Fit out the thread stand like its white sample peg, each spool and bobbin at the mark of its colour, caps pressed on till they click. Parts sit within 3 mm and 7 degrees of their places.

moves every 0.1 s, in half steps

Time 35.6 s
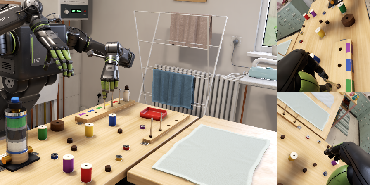C515 R432554526501600500585500447096t515488623i521606624m504606625r487607622l472604602e353537499 L470593590500600496503504600004t515467625i516441626m507455567r490458559l478460554e486568686

L498488502t500507500i499491500m500501504l500500503
L500476502i500496500m500500505r500500502
L502456500500496500500m500500502l500500502
L505438497502490500500m500500502r500500502
L516424486502486500500m499500502r500500502
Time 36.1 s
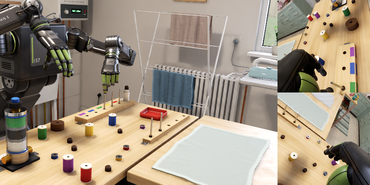C515 R432554526501600500585500447096t515488623i521606624m504606625r487607622l472604602e353537499 L470584589500600496499504600015t515474625i515432625m507457572r490458563l478460557e488564684

L532420473500480498500r500500502l501500501
L546426461500478500500
L558436452500478500500m500500501r500501501
L567448447502476500500r500501501l500501501
L571462442502476498500e504464444
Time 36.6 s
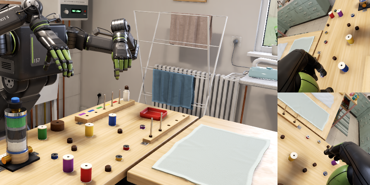C515 R432554526501600500585500447096t515488623i521606624m504606625r487607622l472604602e353537499 L484566578500600498479502598015t515474625i516432625m506457574r490459565l479460559e491553669

L574474440500478498500r500501501
L576482439498478498500
L576492437498478500500
L576502437500476498500
L576516439500476498500
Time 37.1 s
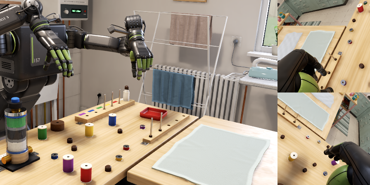C515 R432554526501600500585500447096t515488623i521606624m504606625r487607622l472604602e353537499 L505563560500600499459501591015t515474625i516432625m506457574r490460566l478461559e490546652

L576526441500478498500
L571540444500478498500
L567550447498476498500
L557564456498476498500
L546576466500478498500
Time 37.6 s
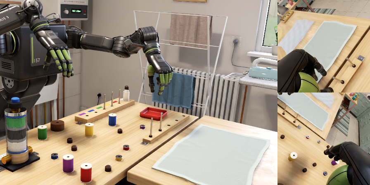C515 R432554525501600500585500447096t515488623i521606624m504606625r487607622l472604602e353537499 L523574545499600500440500580015t515474625i516432625m506457574r490460566l478461559e483546634

L534578477500478498500
L520572487498476498500
L511560494498480498500
L504546499500484498500
L500528502500490498500e495506493
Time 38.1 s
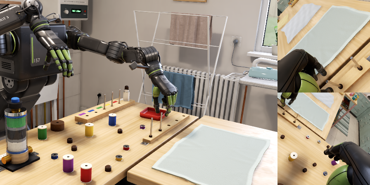C515 R432554526501600500585500447096t515488623i521606624m504606625r487607622l472604602e353537499 L528592540500600500426500567015t515474625i516432625m506457574r490460566l478461559e477552626

hold
hold
hold
hold
L497500504t500494500i499504500
L497502504
